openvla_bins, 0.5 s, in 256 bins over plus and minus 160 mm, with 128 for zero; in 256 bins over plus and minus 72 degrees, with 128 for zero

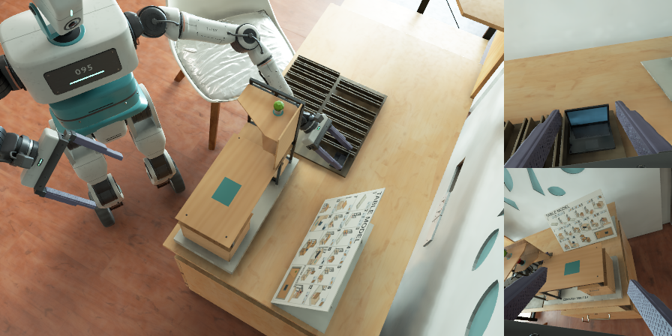R -357 29 1053, 73 34 60, -52 84 14, 128. L 338 -43 1624, 73 63 26, -50 76 -43, 86. Base. Camera 1457, 3 -47 -88

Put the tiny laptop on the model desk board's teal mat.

128 128 128 128 128 128 255 135 135 131 129 128 128 172 128 128 128
